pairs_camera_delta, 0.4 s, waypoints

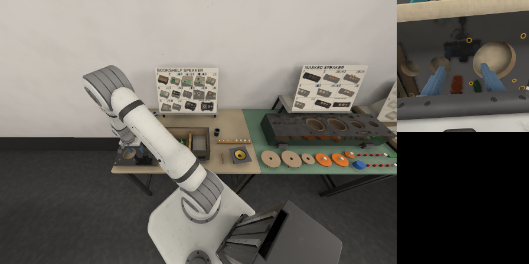R -398 123 856, 0 63 78, -100 0 0, 62. Base. Head -45 51. Camera 806, 0 -63 -78

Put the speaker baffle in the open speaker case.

position x=+3 y=+24 z=+30 rotation rx=+0.0 ry=+0.3 rz=+0.4 | base forward=+0 left=+0 turn_left=+0.0
